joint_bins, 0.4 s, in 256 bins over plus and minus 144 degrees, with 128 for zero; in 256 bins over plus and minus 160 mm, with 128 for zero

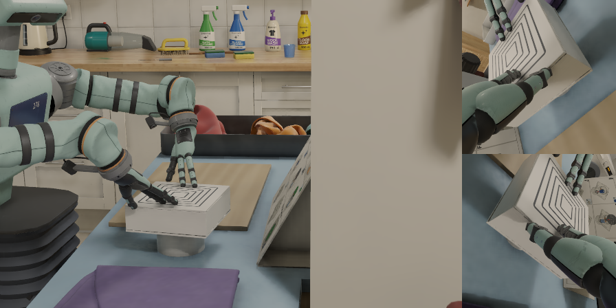R joints 55 91 -38 117 115 -65 -10, 492 -288 907, 16 -17 -97, 43 90 -9, 43, tips 57 74 73, 26 125 76, 3 133 80. L joints 81 40 -51 106 95 -89 25, 516 3 908, 18 15 -97, -27 96 9, 43, tips 58 -74 73, 27 -125 75, 3 -134 79. Torso joints 162. Base. Camera 953 -1605 1400, -20 95 -25, 98 20 -2

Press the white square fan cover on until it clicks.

128 128 128 128 128 128 128 129 128 128 128 129 128 128 129 127 129 128 128 128 128 128 128 128 127 128 128 128 129 130 130 129 129 129 128 128 128 128
